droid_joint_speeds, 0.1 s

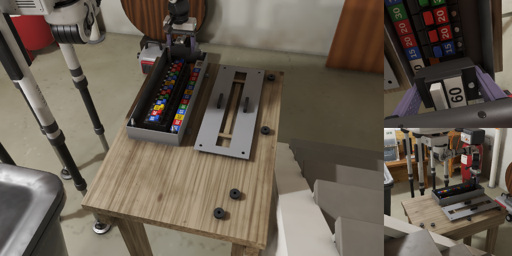R joints -88 90 82 131 85 96 57, 575 142 105, 1 0 -100, -98 17 -1, 76. Torso joints 602. Base. Camera 711 -937 856, -7 67 -74, 100 7 -4

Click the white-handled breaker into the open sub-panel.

[0.03, -0.08, 0.21, -0.04, 0.14, -0.05, 0.02, 0.41, 0.002, 0.000, 0.000, 0.00]
